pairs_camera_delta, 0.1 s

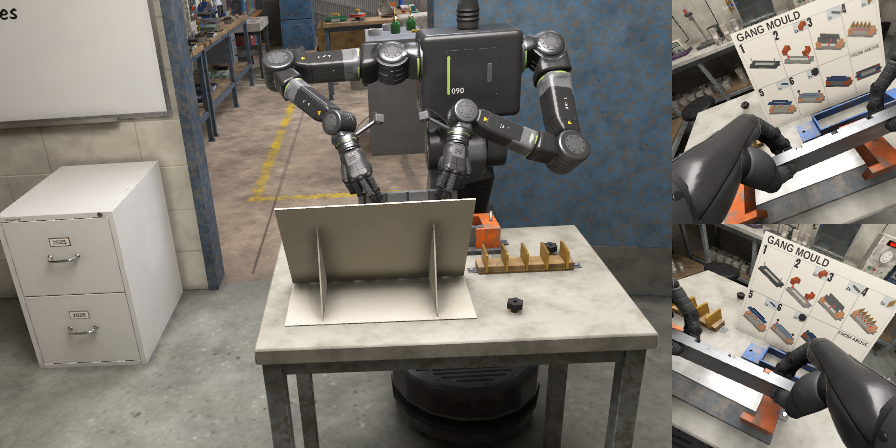R 102 -68 1670, 40 84 37, 1 40 -92, 9, tips 18 33 124, 27 56 126, 9 57 125, -10 43 56, -22 42 51. L 269 -78 1668, -27 88 39, -2 -41 91, 9, tips 15 -34 124, 23 -58 125, 6 -59 125, -10 -43 56, -22 -42 51. Base. Camera 765, -7 -91 -40

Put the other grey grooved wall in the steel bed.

R: position x=+0 y=-2 z=+0 rotation rx=-0.1 ry=-0.1 rz=-0.2 grip=-9 thumb thumb_x=+6 thumb_y=+34 thumb_z=-16 index index_x=-7 index_y=-18 index_z=-8 middle middle_x=-3 middle_y=-14 middle_z=-7 ring ring_x=+0 ring_y=+0 ring_z=+0 little little_x=+1 little_y=-1 little_z=+1 | L: position x=-2 y=-3 z=+0 rotation rx=-0.1 ry=+0.0 rz=+0.0 grip=-9 thumb thumb_x=+7 thumb_y=-32 thumb_z=-15 index index_x=-3 index_y=+17 index_z=-7 middle middle_x=-1 middle_y=+16 middle_z=-8 ring ring_x=+0 ring_y=+0 ring_z=+0 little little_x=+1 little_y=+1 little_z=+1 | base forward=+10 left=+29 turn_left=-1.0
